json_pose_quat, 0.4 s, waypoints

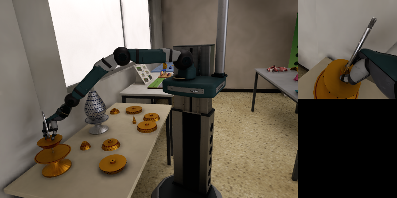R 628 -526 200, 36 10 -93, 33 -94 2, 14, tips 14 26 124, 15 66 126, 7 45 64. Base. Camera 1049 441 677, -78 -55 -31, -56 83 -6
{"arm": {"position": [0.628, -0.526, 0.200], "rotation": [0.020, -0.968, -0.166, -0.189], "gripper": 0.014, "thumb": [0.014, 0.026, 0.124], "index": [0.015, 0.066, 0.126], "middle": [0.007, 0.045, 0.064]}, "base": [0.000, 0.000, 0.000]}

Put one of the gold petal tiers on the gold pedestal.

{"arm": {"position": [0.627, -0.526, 0.154], "rotation": [0.020, -0.967, -0.168, -0.192], "gripper": 0.000, "thumb": [0.015, 0.034, 0.123], "index": [0.016, 0.058, 0.124]}}
